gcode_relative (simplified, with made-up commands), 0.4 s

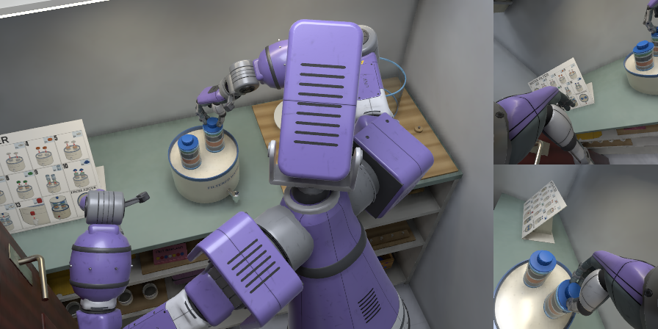R 547 -149 233, -1 0 -100, 94 34 -1, 25, tips 15 26 124, 24 66 125, 7 67 125, -10 42 57. L 426 266 280, 0 1 -100, -100 10 0, 96, tips 15 13 123, 21 -106 124, 4 -106 125, -13 -107 122. Base. Camera -299 445 1307, 48 -40 -78, -67 -74 -3

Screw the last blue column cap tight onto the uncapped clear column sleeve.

T1 G91 G1 X-0.2 Y0.4 Z0.0 A-0.2 B0.2 C-42.3 S10.2
